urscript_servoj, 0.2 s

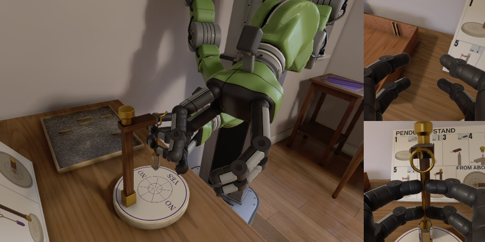R joints -48 6 21 43 -78 -77 -135, 590 36 163, 97 -26 0, -26 -97 -2, 1, tips 18 -9 130, 18 8 130, -18 8 130, -18 -8 130. L joints 0 -10 50 69 17 -61 106, 701 199 262, 84 0 -54, 0 -100 0, 36, tips 18 26 146, 18 -26 147, -18 -26 147, -18 26 147. Torso joints 816. Camera 882 277 430, -74 -45 -49, -56 82 10
servoj([-0.8434, 0.0980, 0.3677, 0.7586, -1.3676, -1.3393, -2.3599]) # right
rq_move(254) # right
set_thumb([0.018, -0.009, 0.130]) # right
set_index([0.018, 0.008, 0.130]) # right
set_middle([-0.018, 0.008, 0.130]) # right
set_ring([-0.018, -0.008, 0.130]) # right
servoj([0.0025, -0.1710, 0.8728, 1.2069, 0.2896, -1.0581, 1.8502]) # left
rq_move(181) # left
set_thumb([0.018, 0.026, 0.146]) # left
set_index([0.018, -0.026, 0.147]) # left
set_middle([-0.018, -0.026, 0.147]) # left
set_ring([-0.018, 0.026, 0.147]) # left
set_torso([0.816])

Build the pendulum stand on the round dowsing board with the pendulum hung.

servoj([-0.8436, 0.0897, 0.3719, 0.7652, -1.3665, -1.3391, -2.3627]) # right
rq_move(255) # right
set_thumb([0.018, -0.008, 0.129]) # right
set_index([0.018, 0.006, 0.129]) # right
set_middle([-0.018, 0.005, 0.128]) # right
set_ring([-0.018, -0.005, 0.128]) # right
rq_move(182) # left
set_thumb([0.018, 0.027, 0.147]) # left
